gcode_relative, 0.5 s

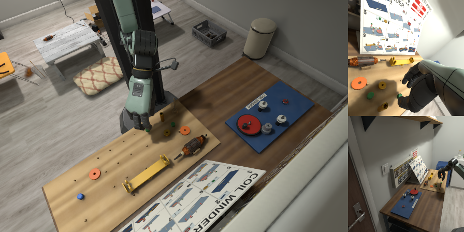R 518 3 90, 0 1 -100, 87 -50 0, 36, tips 19 28 149, 31 84 149, 8 84 150, -13 48 80. Base. Camera 902 35 673, -54 9 -84, 23 97 -5

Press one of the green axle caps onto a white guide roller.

G91 G1 X-0.5 Y-14.5 Z-15.0 A0.1 B0.0 C-1.6 S36.4
